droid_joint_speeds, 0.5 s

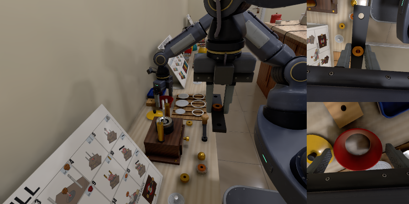R joints -3 48 -9 74 -15 58 28, 576 -241 841, 0 0 -100, -39 -92 0, 110. L joints -25 3 -1 104 -19 81 -62, 355 168 1062, 0 0 -100, -100 -1 0, 26. Torso joints 461. Base. Camera 394 531 1285, 26 -83 -50, -96 -25 -9

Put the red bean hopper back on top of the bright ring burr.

[0.00, 0.00, 0.00, -0.01, 0.00, 0.01, 0.00, 0.23, 0.00, 0.00, 0.00, 0.00, 0.00, 0.00, 0.00, 0.87, 0.000, 0.000, 0.000, 0.000]
